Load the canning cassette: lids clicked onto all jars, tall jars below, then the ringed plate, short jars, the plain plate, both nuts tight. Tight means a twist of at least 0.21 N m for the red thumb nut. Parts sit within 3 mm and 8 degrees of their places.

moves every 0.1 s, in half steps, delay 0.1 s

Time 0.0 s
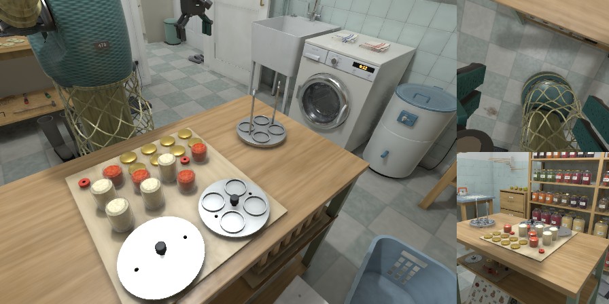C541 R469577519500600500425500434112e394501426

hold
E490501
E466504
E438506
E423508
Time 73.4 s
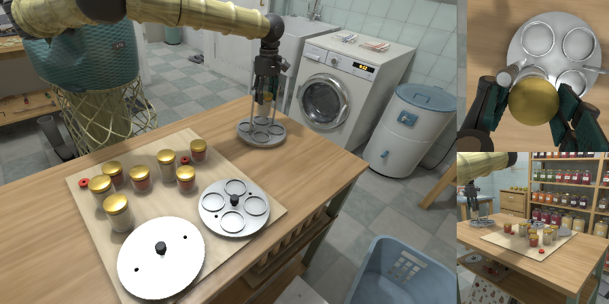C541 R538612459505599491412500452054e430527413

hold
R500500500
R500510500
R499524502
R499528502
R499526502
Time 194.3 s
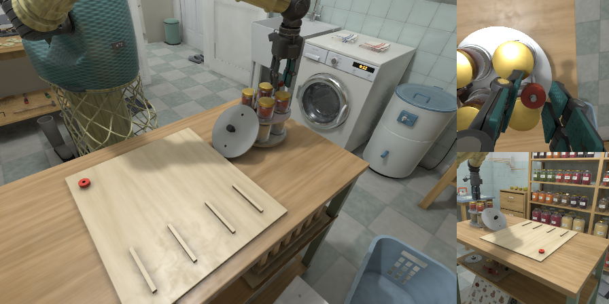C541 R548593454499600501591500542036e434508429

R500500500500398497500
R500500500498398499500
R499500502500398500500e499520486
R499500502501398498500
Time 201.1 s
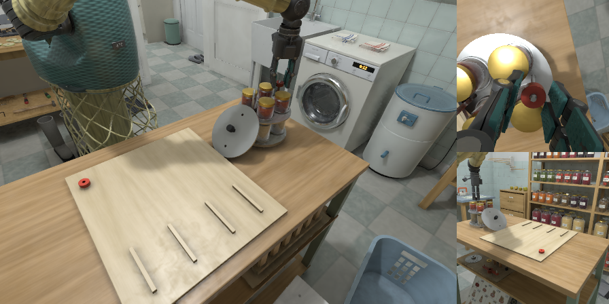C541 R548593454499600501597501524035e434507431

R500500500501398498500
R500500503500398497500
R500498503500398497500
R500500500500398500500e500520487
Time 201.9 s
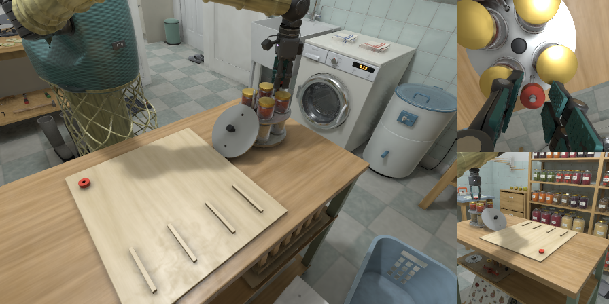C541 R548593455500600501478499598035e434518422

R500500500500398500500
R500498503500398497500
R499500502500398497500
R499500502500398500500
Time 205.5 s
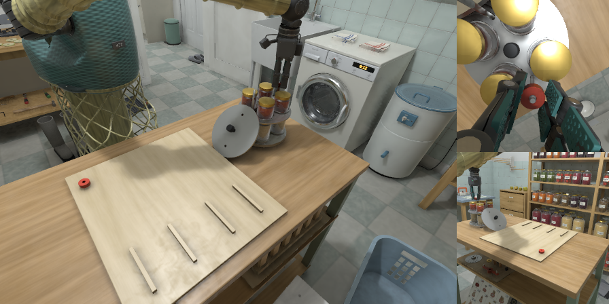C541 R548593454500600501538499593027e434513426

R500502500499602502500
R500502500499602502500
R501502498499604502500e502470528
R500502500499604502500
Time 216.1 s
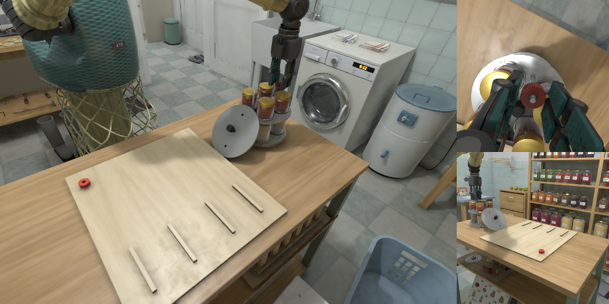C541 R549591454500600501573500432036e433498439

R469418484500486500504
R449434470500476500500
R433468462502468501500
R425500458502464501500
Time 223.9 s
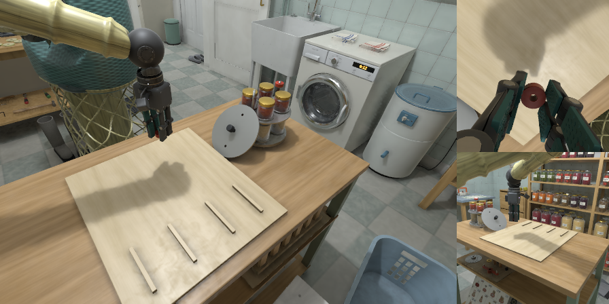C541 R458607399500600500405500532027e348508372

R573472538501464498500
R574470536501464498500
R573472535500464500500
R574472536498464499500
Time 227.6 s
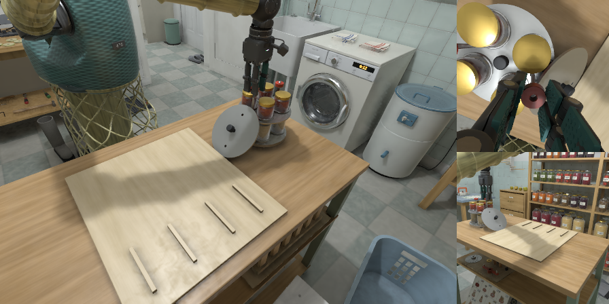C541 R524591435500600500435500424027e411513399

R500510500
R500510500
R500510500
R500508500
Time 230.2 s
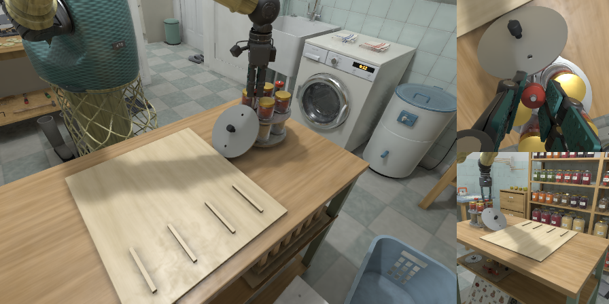C541 R525592435501600500520500598027e413491417

R497504500499604502500
R497506500499602502500
R497506500502602501500e512468552
R497506500502604501500
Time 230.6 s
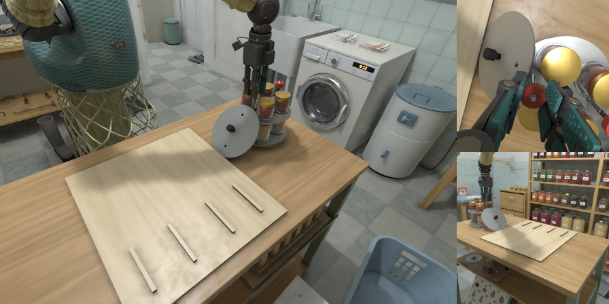C541 R525592435501600501583499556027e415483426

R497506500499604502500
R499506502499604502500
R499506502499602502500
R499506502500602503500e520476569
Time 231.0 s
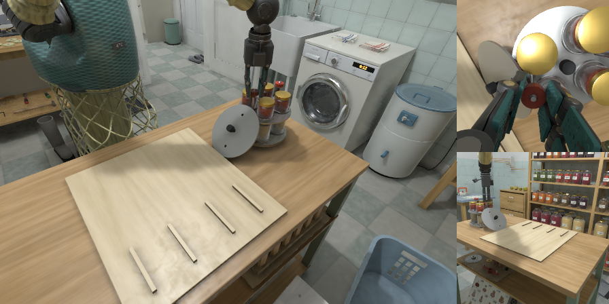C541 R524592435501600500598499482027e418478438

R498506499500600503500
R500506500499584502500e509494526
R500506500499564502500e500508487
R498504499500536503500
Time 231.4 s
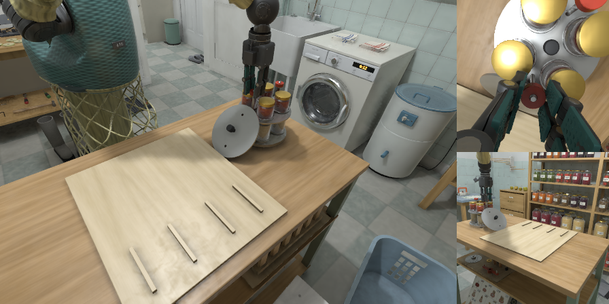C541 R524592436501600500569499428027e419475444

hold
R500504500500502500500
R500504500500500500500
hold
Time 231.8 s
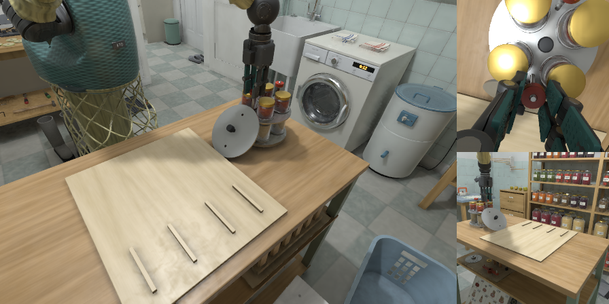C541 R524592436501600500565500424027e419476444

R500500500500500500500
hold
hold
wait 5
R500500500500500500510
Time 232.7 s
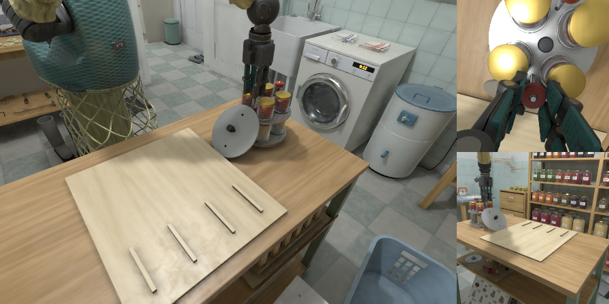C541 R524592436501600500565500424027e419475444

R500500500500500500509
hold
hold
hold
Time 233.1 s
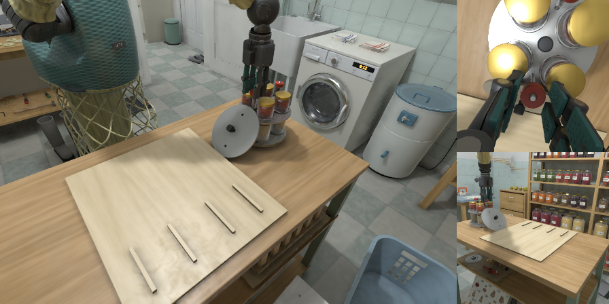C541 R524593435501600500565500424036e419475444

R499502502500472500500e490516455
R499504502500432500500e478548393
R500504497500408500500e475564377
R500502494500400500500
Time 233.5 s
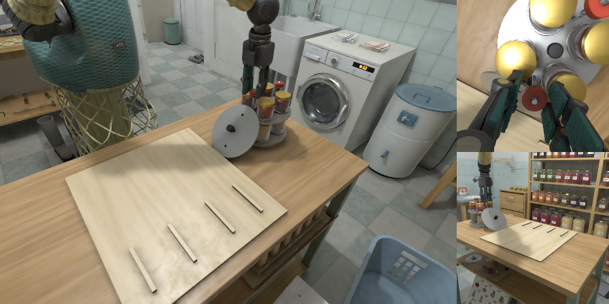C541 R524593435500600500591500457036e416484427

R502498501500396500500
R502498507500396500500
R500500503500396500500
R500502497500396500500
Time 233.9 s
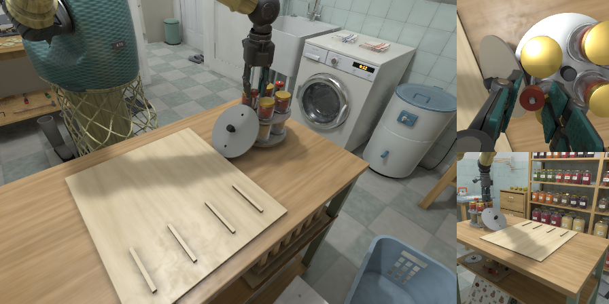C541 R524593436500600500594500534036e414492416

R500500500500396500500
R500498503500396500500
R499500502500396500500e496530473
R500502500500398500500
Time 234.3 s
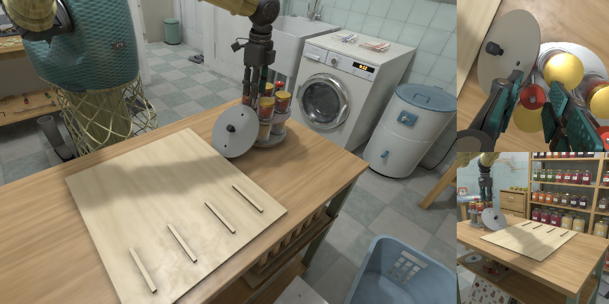C541 R524593435500600500542500591036e412500408

R500500500500396500500
R499500502500396500500
R500500500500396500500
R500500500500396500500
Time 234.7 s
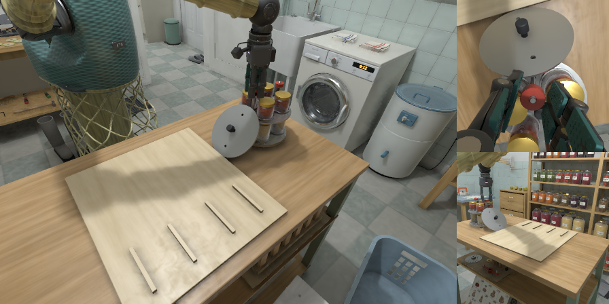C541 R524593435500600500466500594036e412507403

R502500501500396500500
R500500503500396500500
R500500503500398500500
R500500500500398500500
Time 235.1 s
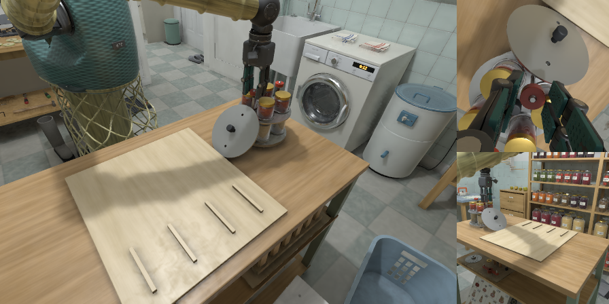C541 R524593436500600500409500542036e412514399

R500500500498396499500
R500500500498396499500
R499498502500396500500
R499500502499396502500
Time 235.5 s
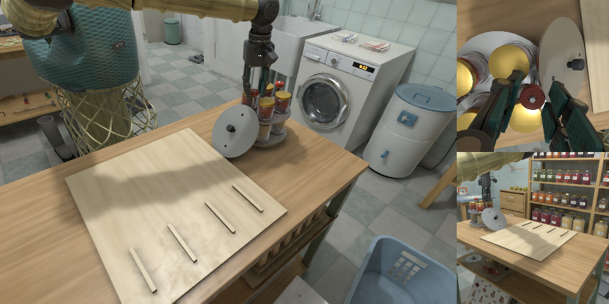C541 R524593435501600500406501466036e411520396

R502500501499396502500
R502500501500396500500
R500500500500406500500
R500500500500426500500
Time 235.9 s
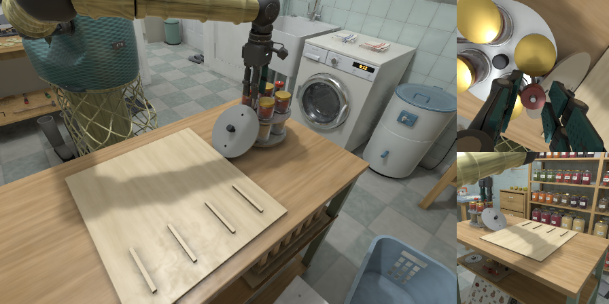C541 R524593435500600500455500411036e412524395

R500500500498452499500
R499500502500478500500
hold
hold
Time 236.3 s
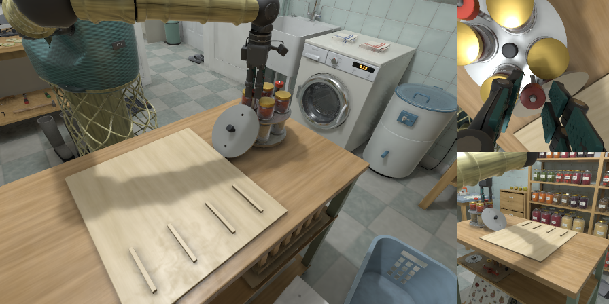C541 R524593435500600500476500403036e411526394

R502500501500502500484
hold
R500500500
hold
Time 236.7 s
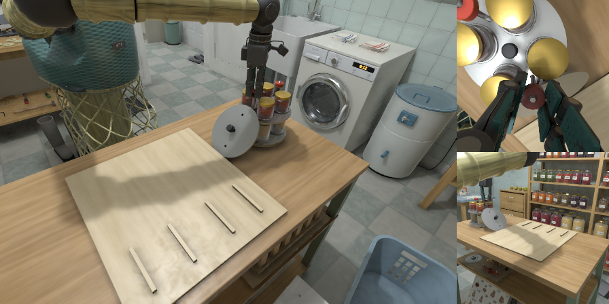C541 R524593435500600500476500403025e412526394

hold
R500500500500500500494
R500500500500522500500
R499500502500564500500
R499500502500594500500
R499500502500604500500
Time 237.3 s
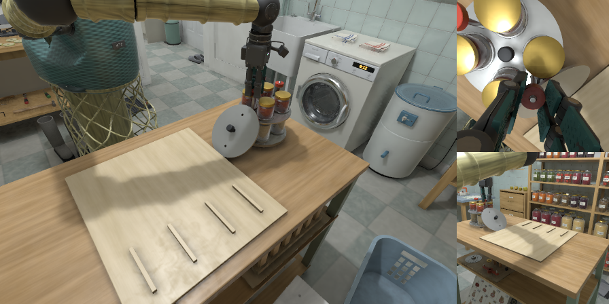C541 R524593435500600500447500415025e411523395

R500500500500604500500
R500500500500604500500
R500500500500604500500
R499500502500604500500e498466514
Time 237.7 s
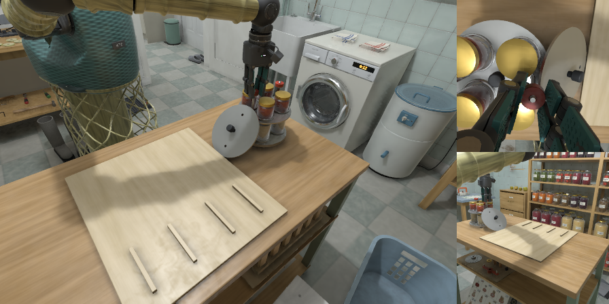C541 R524593435500600500402500478025e412518397

R499500502500604500500
R499500502500604500500
R499502502500604500500
R499502502500604500500
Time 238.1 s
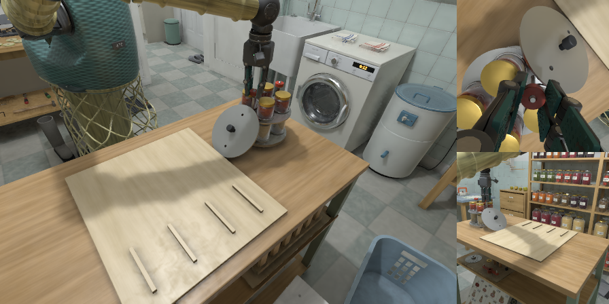C541 R524593435500600500415500553025e412512401

R499502502501604498500
R499502502501604498500
R499502502502604501500
R499502502502604501500
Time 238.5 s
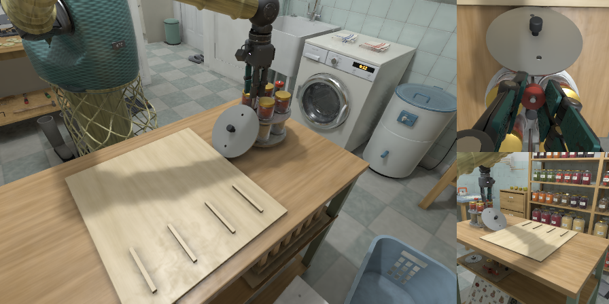C541 R525593435501600500478500598025e412505404

R499502502500604500500
R499502502500604500500
R499502502502604501500e506464531
R499502502502604501500
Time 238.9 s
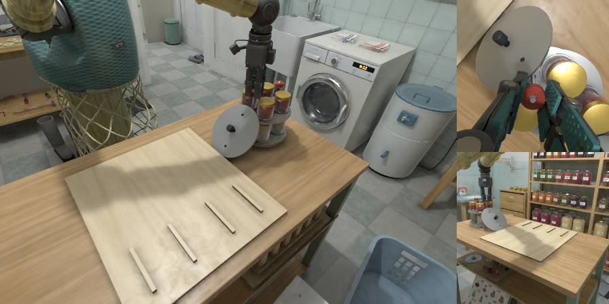C541 R525593435501600500553500584025e413498410

R499502502500604500500
R499502502500604500500
R497502500500604500500
R497502500500604500500
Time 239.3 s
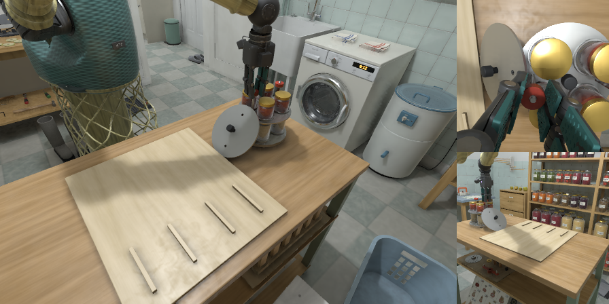C541 R525593435501600500598499522025e414491417

R498502499502604501500
R498502499502604501500e512464552
R498502499499594502500
R499502502499576502500
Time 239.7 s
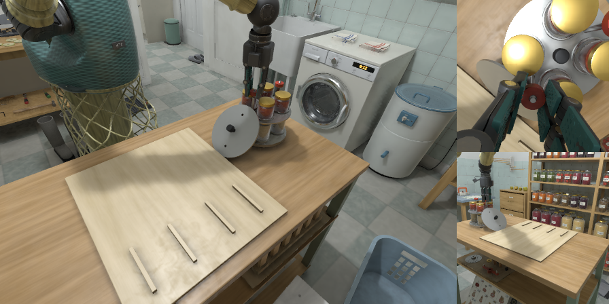C541 R525593435501600501585500447025e416483427

R498502499499550502500
R498502499
R498502499499504502500
hold
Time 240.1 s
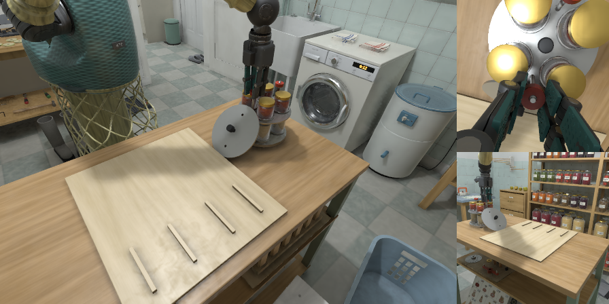C541 R525593436501600500565500424025e416481430

hold
R500500500500500500500
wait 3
R500500500500500500511
hold
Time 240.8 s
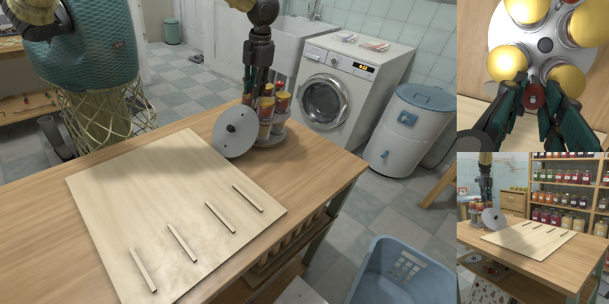C541 R525593436501600500565500424025e416481431

hold
hold
R499500502500482500500
R499500502499442502500
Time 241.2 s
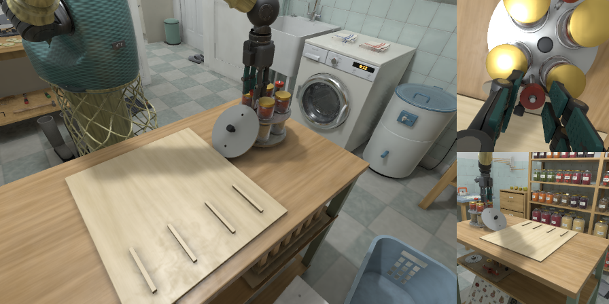C541 R525593435501600500566500425036e416482430

R498502499499410502500
R501502498500398500500
R500500500500396500500
R499498502500396500500
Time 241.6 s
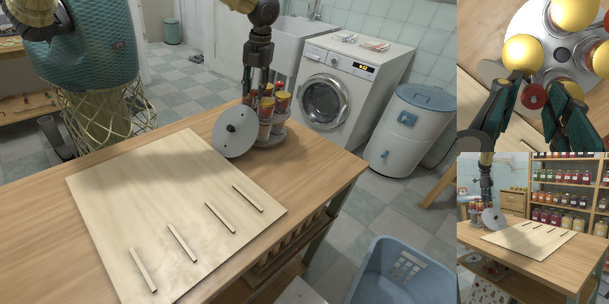C541 R524594435500600500598500481036e414489420

R500500503500396500500e492532462
R500502500500396500500
R500500500500396500500
R500500500500396500500
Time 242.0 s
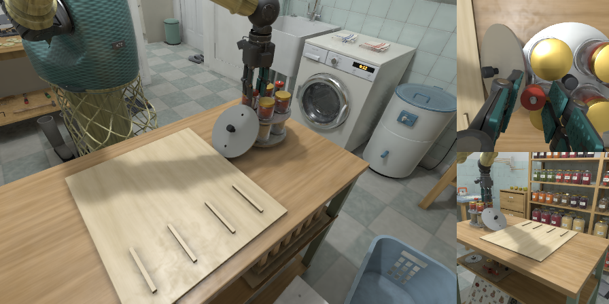C541 R524593435500600500583500556036e413496411

R500500500500396500500
R502500501500396500500
R502500501500396500500
R499500502500396500500e497528479
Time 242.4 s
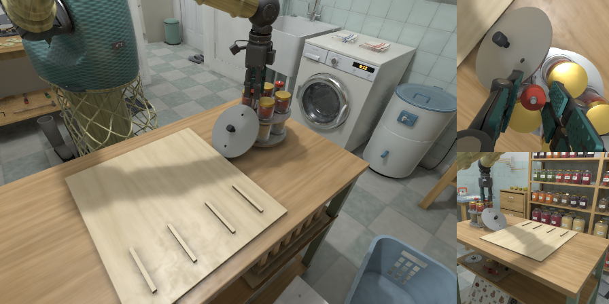C541 R524593435500600500518500598036e412504405

R499500502500396500500
R499500502500396500500
R502500501500396500500
R500500500500396500500
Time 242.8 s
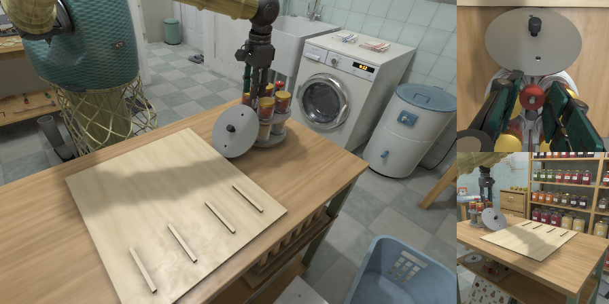C541 R524593435500600500443500582036e412511401

R502500501500396500500
R499500502500398500500
R500500500498398499500
R500500500498396499500
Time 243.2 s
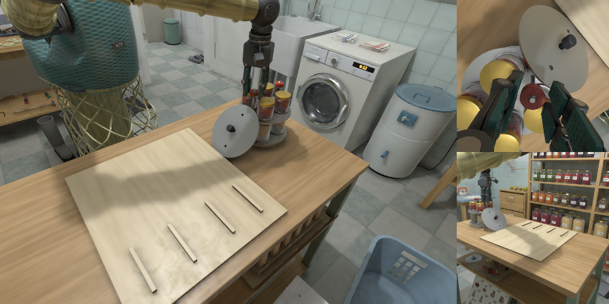C541 R524593435500600500402500518036e411517397

R502500501500396500500
R500500503499396502500
R499500502499396502500
R500500500500396500500
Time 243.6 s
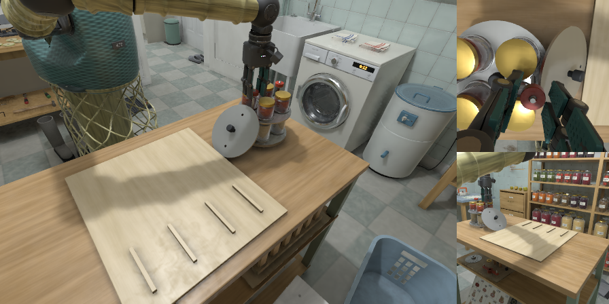C541 R524593435500600500418500443036e412522395

R500500500500404500500
R500498500500422500500
R500500500498446499500
R500500500498474499500
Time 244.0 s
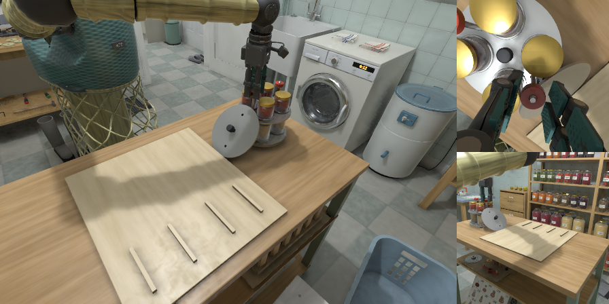C541 R524593435500600500469500405036e411526394

R499500502500492500500
hold
R502500501500500500483
hold
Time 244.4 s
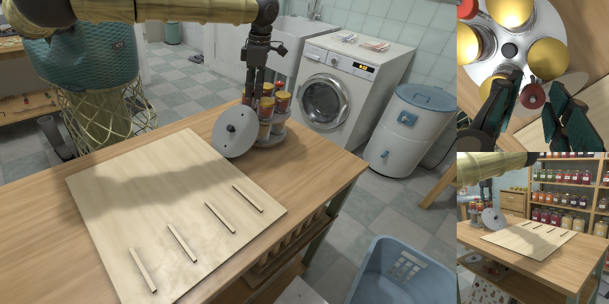C541 R524594435500600500476500403036e412526394

hold
hold
R499500502500518500500
R499500502500558500500
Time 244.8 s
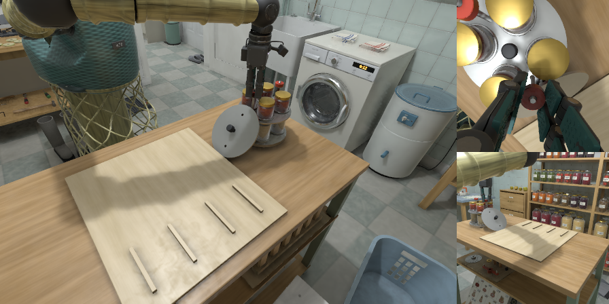C541 R524594435501600500475500403025e412526394

R499500502500590500500
R499500502502602501500
R499500502502604501500
R499500502500604500500
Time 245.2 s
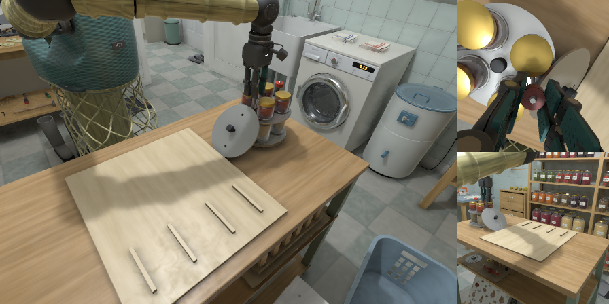C541 R524594435500600500421500439025e412521396

R499500502500604500500
R499500502502604501500
R499500502500604500500
R499500502500604500500
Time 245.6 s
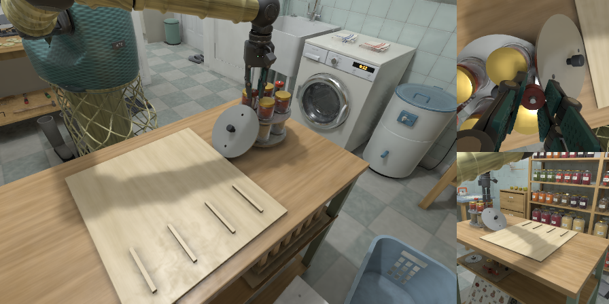C541 R524594435500600500401500513025e412516398

R499500502500604500500e500468516
R499500502501604498500
R499500502500604500500
R499500502500604500500
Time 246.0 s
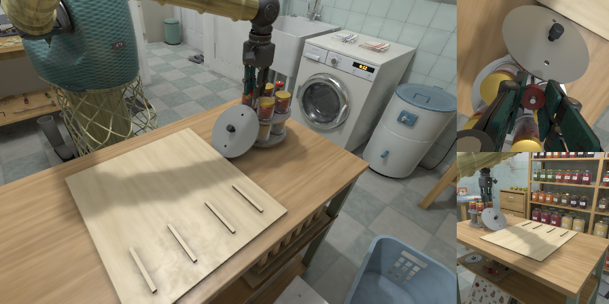C541 R524594435500600500439500580025e412510401

R499500502500604500500
R500500500500604500500
R500502500500604500500
R500502500500604500500e502464528
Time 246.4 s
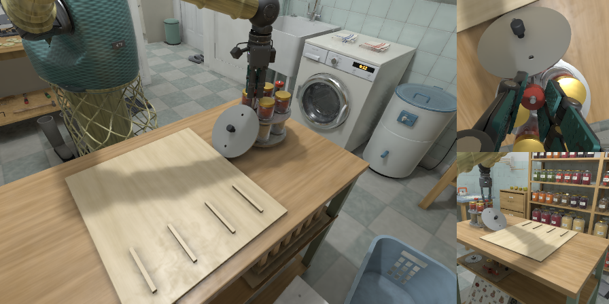C541 R524594435500600500513500599025e412503406

R500502500500604500500
R500502500500604500500
R500502500500604500500
R498502499501604498500
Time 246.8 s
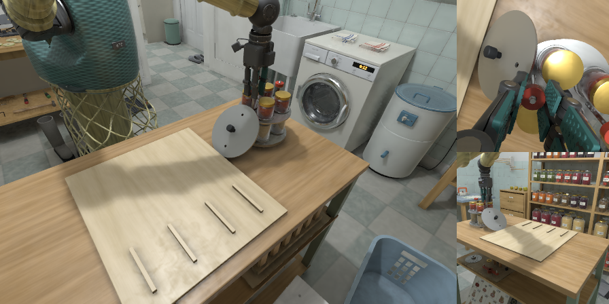C541 R525594435500600500580500561025e413496412

R498502499500604500500
R498502499500604500500e508462543
R498502499500604500500
R498502499500604500500
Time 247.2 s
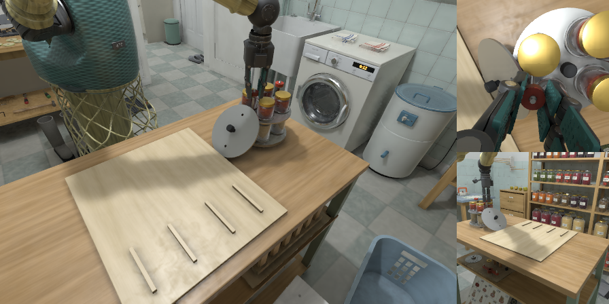C541 R525594436501600500599499487025e414488421

R498502499499598502500
R498502499499578502500
R498502499500554500500
R498502499500526500500
